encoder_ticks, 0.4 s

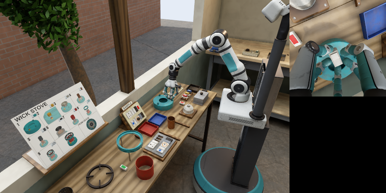R joints 8 26 110 21 44 -26, 570 -7 121, 6 24 -97, 100 4 7, 38, tips 0 -30 146, 21 -6 143, 13 17 144, -17 24 146, -22 -7 144. Torso joints 664. Base. Camera 156 1370 1056, 36 -76 -54, -92 -39 -5
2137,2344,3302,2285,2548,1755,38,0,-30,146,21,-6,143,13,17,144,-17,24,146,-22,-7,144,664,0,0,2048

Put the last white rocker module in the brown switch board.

2004,2319,3333,2305,2510,1859,23,0,-23,144,21,-7,143,12,17,144,-14,16,143,-21,-7,144,664,0,0,2048
